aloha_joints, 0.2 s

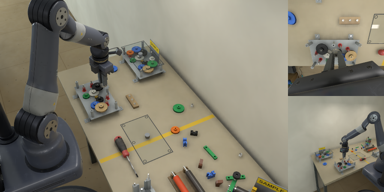R joints -38 33 97 0 50 21, 380 256 947, -1 0 -100, 30 -95 0, 14. Torso joints 534. Base. Camera 78 -800 1907, 31 65 -70, 90 -44 -1
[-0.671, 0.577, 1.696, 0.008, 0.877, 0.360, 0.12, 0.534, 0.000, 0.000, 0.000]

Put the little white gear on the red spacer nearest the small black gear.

[-0.635, 0.597, 1.734, -0.007, 0.819, 0.286, 0.00, 0.534, 0.000, 0.000, 0.000]
